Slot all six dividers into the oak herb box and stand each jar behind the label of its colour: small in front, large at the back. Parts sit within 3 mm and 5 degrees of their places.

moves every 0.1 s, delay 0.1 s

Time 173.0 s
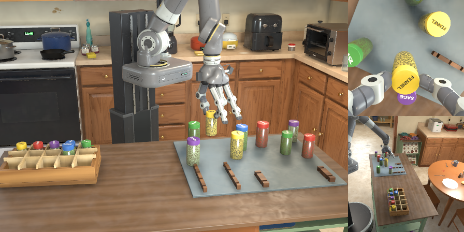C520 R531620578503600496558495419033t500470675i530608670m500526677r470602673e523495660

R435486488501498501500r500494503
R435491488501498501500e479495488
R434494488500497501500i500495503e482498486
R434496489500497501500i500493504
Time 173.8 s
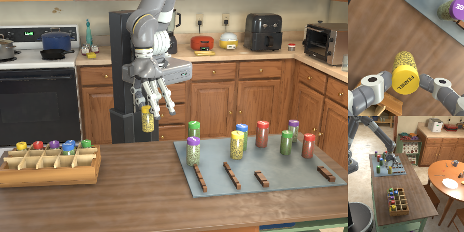C520 R473614567504600497565495424033t500470675i530600674m500526677r470595676e501490648

R434498489500496501500e483510472
R435499489500496501500i500497501e479511472
R434498488500497501500e476512472
R434497489499497500500e473514472
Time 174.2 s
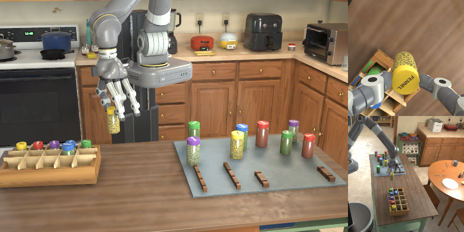C520 R443613561503600498570496429033t500470675i530597675m500526677r470594676e492494635

R434498489499497500500
R434498488499497501500
R434498488499497501500
R434499489499497501500
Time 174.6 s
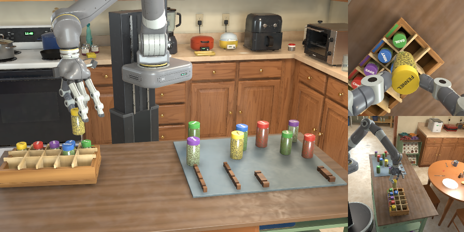C520 R414612556503600497573496432033t500470675i530596676m500526677r470594676e478502622

R434500490500497501500
R435502489e457530479
R437505488499499500500e456533482
R442508490499498500500e456534486
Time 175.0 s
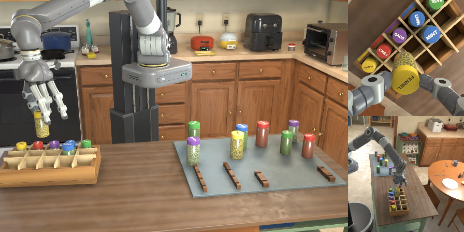C520 R384613551504600499576496435033t500470675i530596676m500526677r470594676e459514612

R455511493
R470513495
R485512497
R495509498
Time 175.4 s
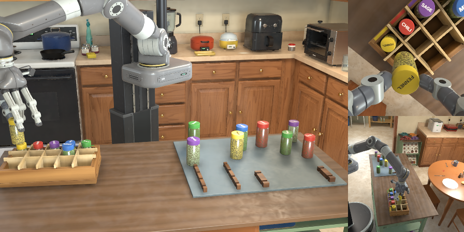C520 R366618548504600499577496436033t500470675i530596676m500526677r470594676e442527607

R499504499
R501500499499500501500
R501499500
hold
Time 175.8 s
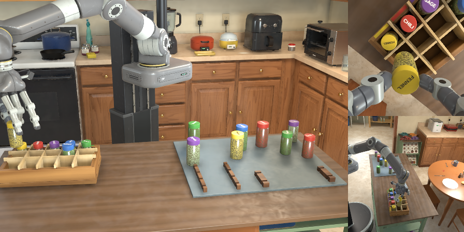C520 R366620547503600497577496436033t500470675i530596676m500526677r470594676e441529606

hold
hold
R500505500
R500511500
R500516500
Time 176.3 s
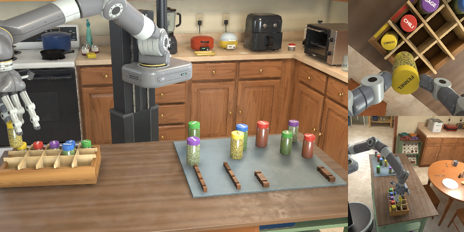C520 R366621547503600497577496436033t500470675i530596676m500526677r470594676e441529606

R500518500
R501519501
R501518500
R500520500
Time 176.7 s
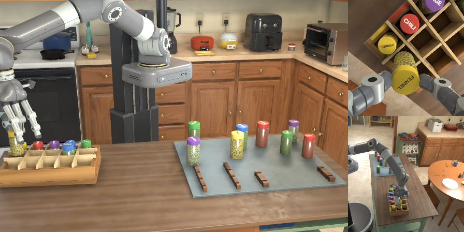C520 R366629547503600498577496436033t500470675i530596676m500526677r470594676e440532605

R500524500
R500523500
R500518500
R501512501
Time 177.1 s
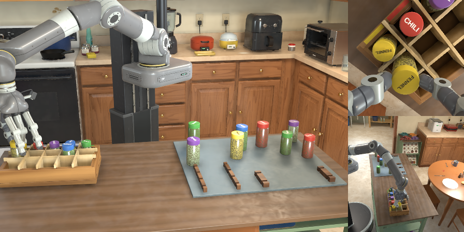C520 R366639547503600498577496436033t500470675i530596676m500526677r470594676e439536603

R501506500
R500502500
Re504501498
hold
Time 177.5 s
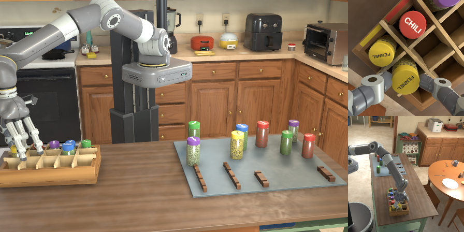C520 R366642547503600497577496436033t500470675i530596676m500526677r470594676e439538603

hold
Rt500512497i500499500m500483495
Rt500504499m500494499
Rt500499500i500501500m500501500
Rt500498500i500501500m500502500
Rt500497500m500503500
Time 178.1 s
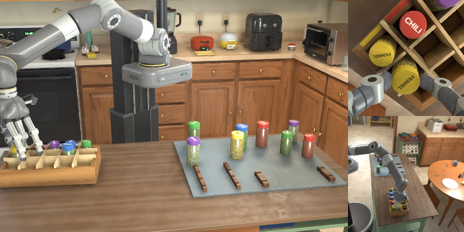C520 R366642547503600497577496436036t500469675i530596676m500528678r470594676e439538602

Rt500496500m500503500
Rt500494500i500514492m500507500r500514493
Rt500496500i500519489m500505500r500520489
Ri500520488m500504500r500522486
Ri500516489r500516489
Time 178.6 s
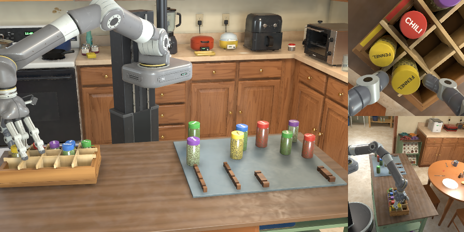C520 R366642547503600497577496436048t500463676i530610668m500534678r470609669e439538602

Ri500510492r500512491
Ri500506494
R500498500i500503497r500503497
R501490500i500505496r500501499
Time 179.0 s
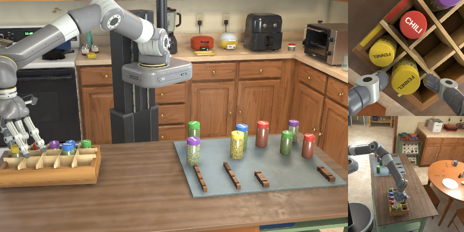C520 R366642547503600497577496436049t500463676i530620661m500535678r470624658e439538602

R502482501i500505496r500501499
R511478502i500504496r500504496
R523479503r500504497
R541482504i500502498e536471504
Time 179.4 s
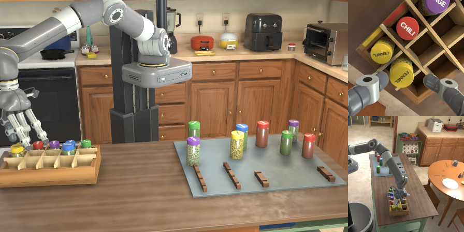C520 R369635548503600497577496436049t500463676i530623659m500535678r470622659e441533604

R556486506i500503497r500502498e546468506
R563491507i500503497
R565494507i500504496
R565497507501500500500
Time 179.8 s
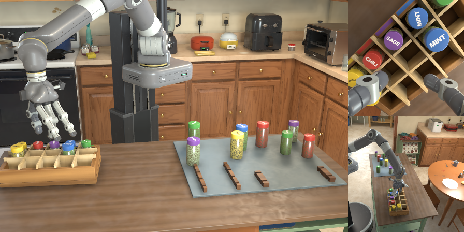C520 R394629551503600496577496436049t500463676i530621660m500535678r470625657e459519607

R566499507i500503497e543478515
R567499508i500503497e541481516
R567500507e538483518
R565500507i500503497e535485519
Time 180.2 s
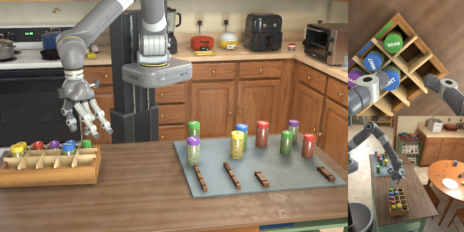C520 R423629554502600497577496436049t500463676i530620661m500535678r470625657e478508615

R565500507e533487520
R566500507e532489521
R566500508i500503497e530491522
R565500508e528492521
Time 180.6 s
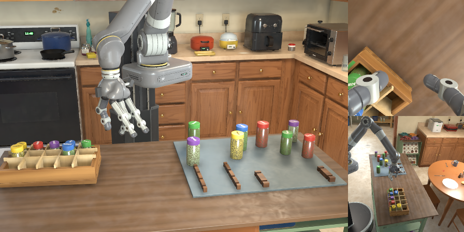C520 R452629557502600497577496436049t500463676i530619662m500535678r470625657e494502624

R565500507i500503497e527494521
R565500507i500503497e526496520
R565501507i500503497e525498520
R566500507e525499519
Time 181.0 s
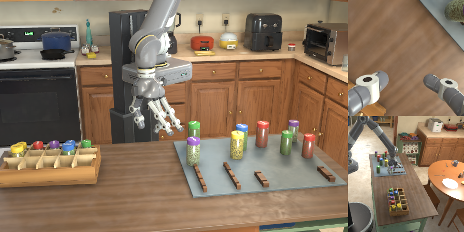C520 R482629561502600497577496436049t500463676i530617664m500535678r470625657e506499634

R566500507e525500518
R565500507e524502517
R565500507i500506495e524505517
R565500507e524506516
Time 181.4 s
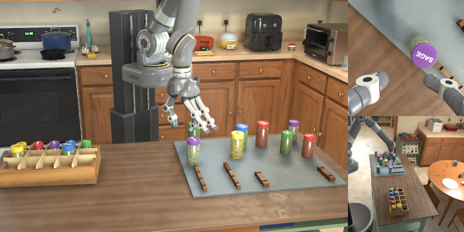C520 R511629564502600497577496436049t500463676i530616665m500535678r470625657e518499643

R565501508e524508514
R565500507i500505496e524510513
R565500507i500505496e524512513
R566500507i500505496e524513512
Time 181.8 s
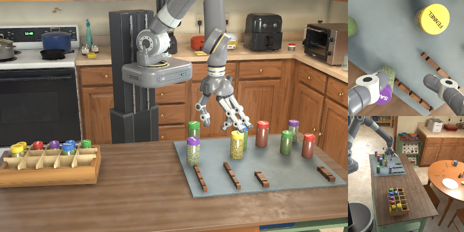C520 R540629568502600497577497436049t500463676i530620662m500535678r470625657e529503650

R566501508i500504496e523515510
R565501507e523517509
R564500507e523519508
R565500507e523521506
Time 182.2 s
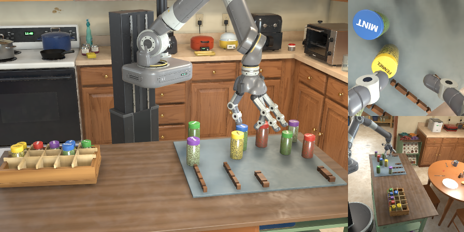C520 R570629571502600497577497436049t500463676i530624658m500535678r470625657e540510655

R565501507e522524504
R565501507e522527502
R565502507
R563503507
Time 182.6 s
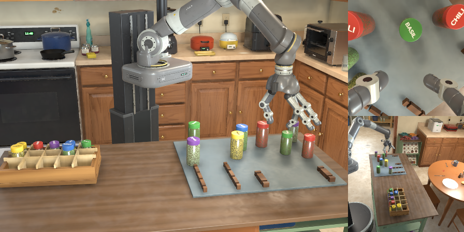C520 R599629575502600498577497436049t500463676i530624657m500535678r470625657e551522656

R557505506
R544506504
R531507502
R518506501
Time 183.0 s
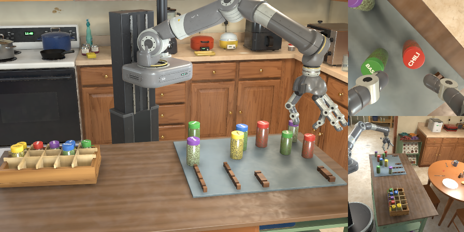C520 R622632578501600498577497436049t500463676i530624657m500535678r470625657e559536653

R509505500500500498500
R503503499
R500501499
hold
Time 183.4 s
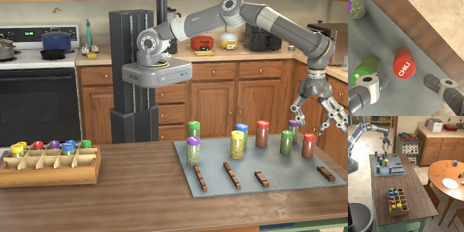C520 R626634578503600498577496436049t500463676i530624657m500535678r470625657e560541651

hold
R500507500
R500514500
R499520500
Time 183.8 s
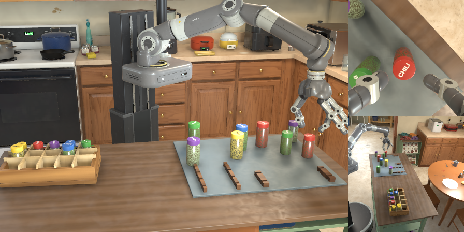C520 R626636578503600497577496436049t500463676i530624657m500535678r470625657e560541651

R500521501
R500516500e504509503
R500510500e503506503
R500505500
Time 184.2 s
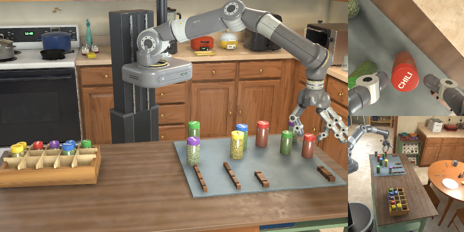C520 R626644578503600498577496436049t500463676i530624657m500535678r470625657e562545651

hold
hold
hold
Rt500504500m500496500
Rm500495500
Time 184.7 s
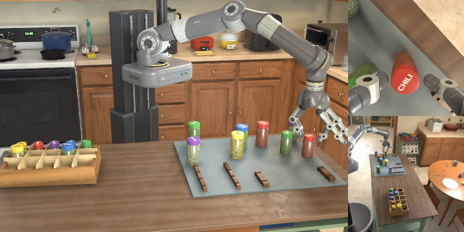C520 R626645578503600497577496436049t500463676i530624657m500535678r470625657e562546651

Rt500504500m500495500
Rt500504500m500495500
Rt500504500m500495500
Rt500504500m500495500
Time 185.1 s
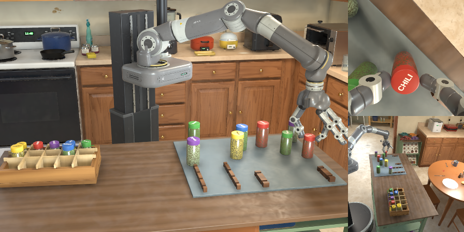C520 R626645578503600497577496436038t500467675i530624657m500529678r470625657e562546651

Rt500499500m500499500
Rt500505499i500498502m500492498r500497502
Rt500510497i500494505m500483494r500493506
Rt500516495i500493506m500477491r500493506
R500498500i500492506m500479492r500492506
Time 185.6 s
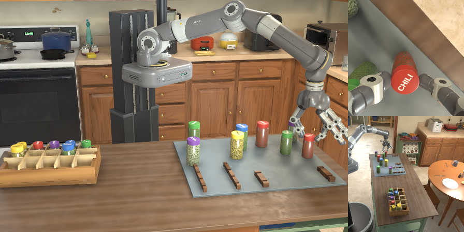C520 R626645578503600497577496436034t500469676i530623659m500526678r470622659e562546651

R500491500t500516495i500492506m500478492r500492506
R500480500i500492506r500492506
R499466500i500492505r500492505
R496456500i500492505r500492505
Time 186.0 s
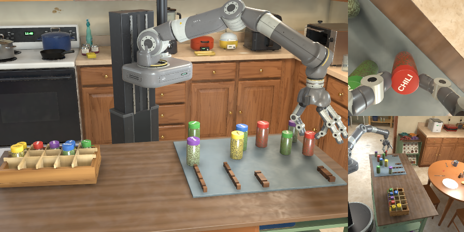C520 R626641578503600497577496436033t500470675i530613666m500526677r470613666e561544652

R484455498i500492505r500492505
R469460497i500492505r500492505
R454468495i500492505r500492504e482462513
R443476494
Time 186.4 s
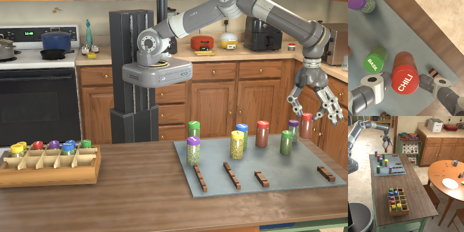C520 R619622578504600497577495436033t500470675i530603672m500526677r470603672e556530654

R437485493500500501500i500496502r500496502
R434491492r500496502
R434495492
R434498492i500499500e477477501
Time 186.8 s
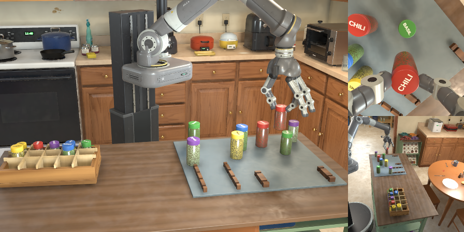C520 R592615574504600497577495436033t500470675i530597676m500526677r470597676e545513659

R435499493
R435500493i500498501m500478493
R434500492
R434500492
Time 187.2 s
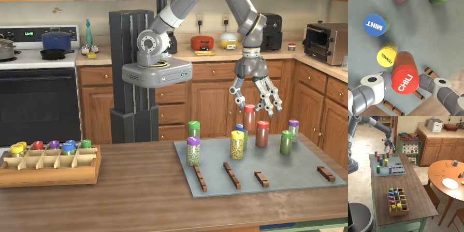C520 R563614571504600497577495436033t500470675i530596676m500526677r470595677e533503658

R435499493e478487493
R435499493e479490493
R435500493e478491491
R435500492e478492489
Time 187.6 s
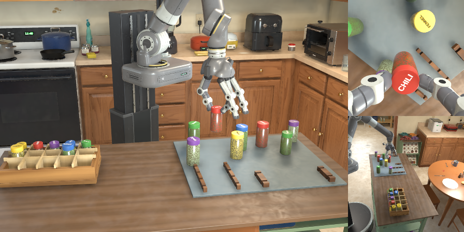C520 R534614567504600497577495436033t500470675i530595677m500526678r470595677e522496655

R435499492e479494487
R435499493e480496487
R435500493
R435500493
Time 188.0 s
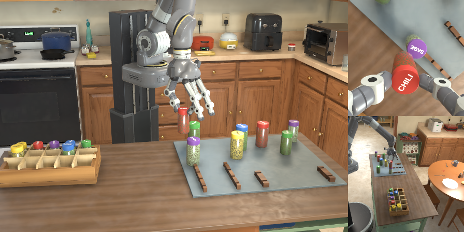C520 R505614564504600497577495436033t500470675i530595677m500526678r470595677e512493650

R436499492
R436499492
R435499493e482506478
R435500493
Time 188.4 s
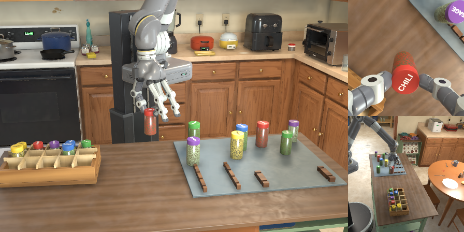C520 R476614560504600497577495436033t500470675i530595677m500526678r470595677e502493641

R436500493
R435499493
R435499493
R435500492e473515473
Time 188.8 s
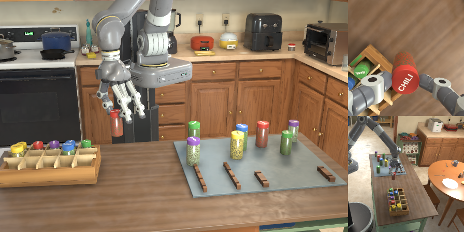C520 R447614557504600497577496436033t500470675i530595677m500526678r470595677e492497631

R435500493e472517473
R435500493
R435500493
R436501493
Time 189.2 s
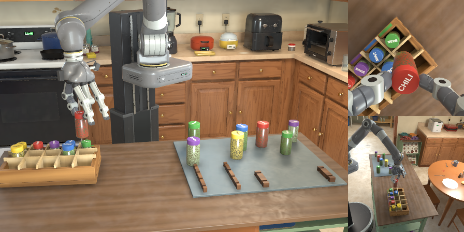C520 R418614553504600498577496436033t500470675i530595677m500526678r470595677e479504619

R438502493
R444502494
R456503495e471521488
R469503496
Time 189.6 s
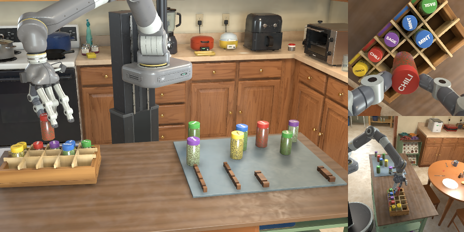C520 R390615550504600498577496436033t500470675i530595677m500526678r470595677e460514610

R482504497
R491503499
R496502500
R499500500
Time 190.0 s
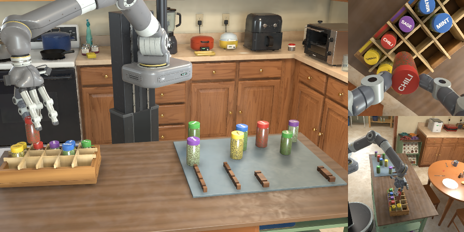C520 R380617549504600497577496436033t500470675i530595677m500526678r470594677e453520608

hold
hold
hold
R500506501
R500513501500500499500
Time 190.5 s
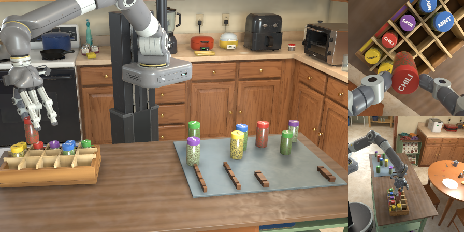C520 R380617548503600497577496436033t500470675i530595677m500526678r470594677e453520608

R500520501
R500523500499500500500
R501522500
R500519501
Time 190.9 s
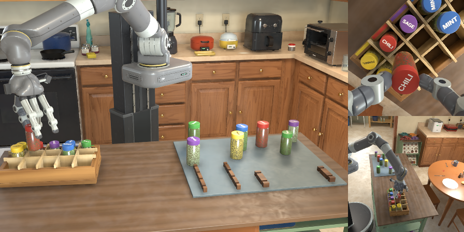C520 R380625549504600497577495436033t500470675i530595677m500526678r470594677e452523606

R500521501
R500525500e499512492
R501525500
R500521500
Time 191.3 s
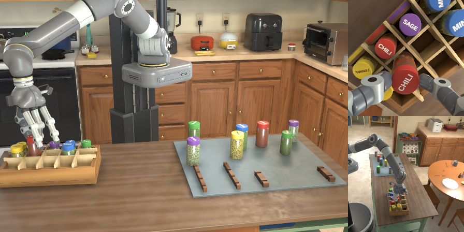C520 R380635549504600497577495436033t500470675i530595677m500526678r470594677e451527603

R500514501
R500507500
R501503500
hold
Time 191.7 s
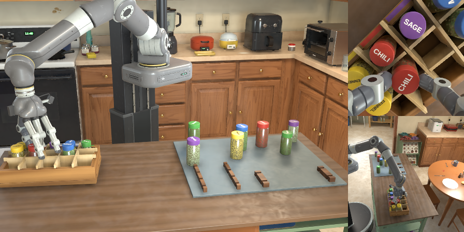C520 R380642549504600496577495436033t500470675i530595677m500526678r470594677e450530602

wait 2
Rt500508498m500488497
Rt500499500m500499500
Rt500498500m500501500
Rt500497500m500502500
Rt500497500m500503500
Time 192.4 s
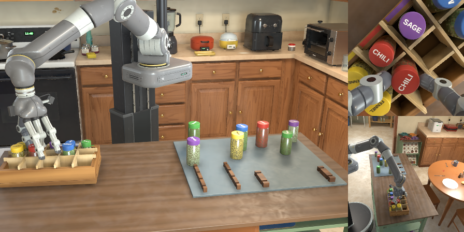C520 R380642549504600496577495436038t500467675i530595677m500528678r470594677e451530602

Rt500494500i500509496m500508500r500509496
Ri500517491r500517491
Rt500497501i500521487m500505500r500517490
Ri500517488r500515490
Ri500513489r500513490
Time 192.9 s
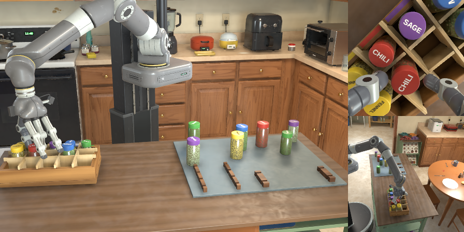C520 R380642549504600496577495436050t500462676i530613667m500535678r470610668e450530602

Ri500509493r500512491
R500499500i500506495r500508493
R500494500
R500486500r500502498
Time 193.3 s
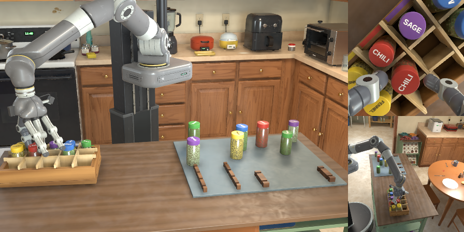C520 R380642549504600496577495436050t500462676i530624657m500535678r470623658e450530602

R506480501
R516478503
R531480505
R548484507e537475510
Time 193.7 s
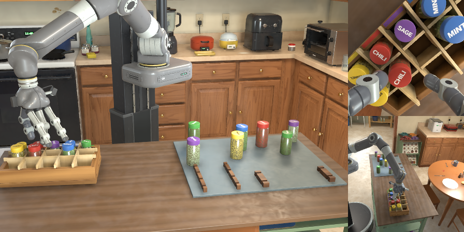C520 R385634550504600496577495436050t500462676i530625657m500535678r470624657e454524604

R559489509
R564493510
R565496510
R565498510
